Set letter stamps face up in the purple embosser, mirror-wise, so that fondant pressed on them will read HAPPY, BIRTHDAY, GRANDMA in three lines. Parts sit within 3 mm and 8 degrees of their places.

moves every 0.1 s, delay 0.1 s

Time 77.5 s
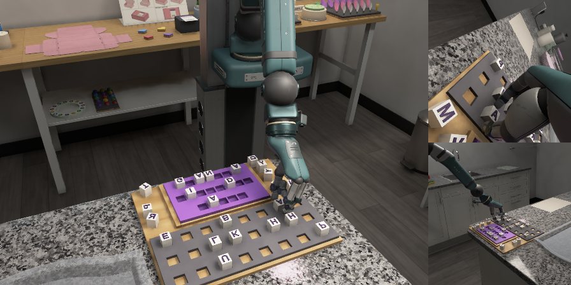C532 R535631398474596489538500408014t515526624i515568626m507544574e533514488

Rt500505500i501493500
hold
Rt500505500i501493500
Rt499504500i500493500
Rt500502499i500496498m500500499
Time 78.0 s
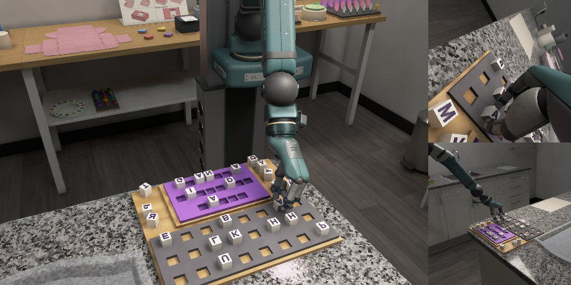C532 R535631398474596489538500408008t515530625i516562626m507544574e533514488

Rt500504499i500495498m500500497
R500499500
R500494500m500500497
R500488500m500500497
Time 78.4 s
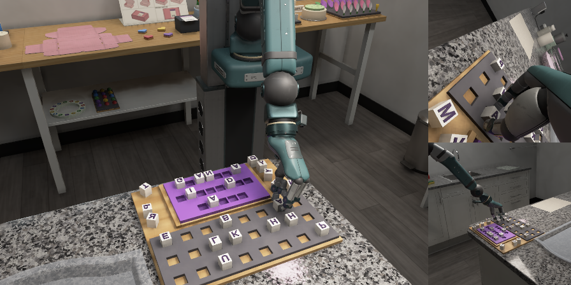C532 R535631398474596489538500408007t515530625i515561626m507544572e533514488

R500481500
R499477501499500500500
R494481507497499501500
R487488515495499503500
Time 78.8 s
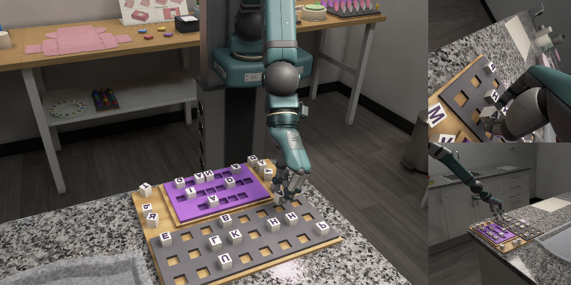C532 R535625398474596489538500408007t515530625i515561626m507544569e532511492

R478494525492499505500
R472496531489499506500
R469500535488499508500
R469504534489500508500
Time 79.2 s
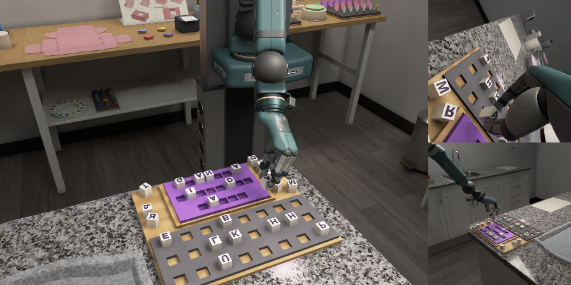C532 R527621407469592478540492409007t515530625i515561626m507544569e530505500

R474507528491500507500
R480506521493501505500
R489504512
R495502504499500502500
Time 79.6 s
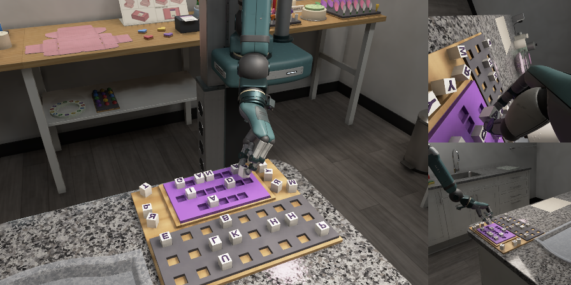C532 R517622418460585466541483410007t515530625i515561626m507544569e527503503

hold
hold
R499507499503502498500
R499513498506502497500
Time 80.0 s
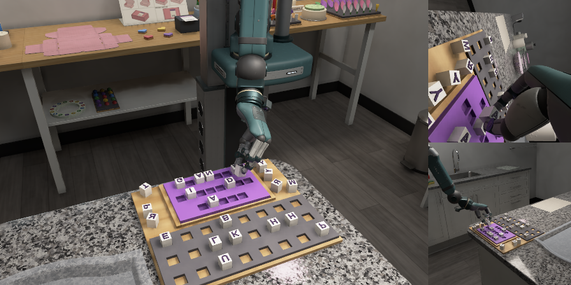C532 R516623419459584465542483411007t515530625i515561626m507544569e526503503

R500513498505502497500
R500508499
R500505501
R500503502
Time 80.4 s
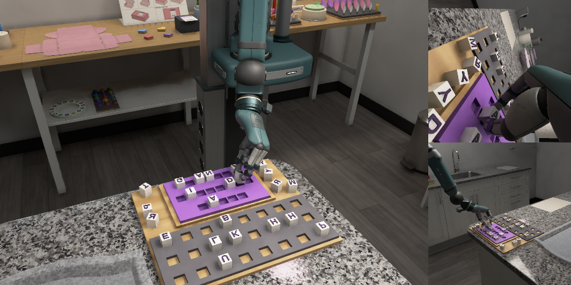C532 R516627419461587471539487409007t515530625i515561626m507544569e526505500

R500503500504500499500
R500502498509501498500
R499502496510501498500
R498503496509501498500
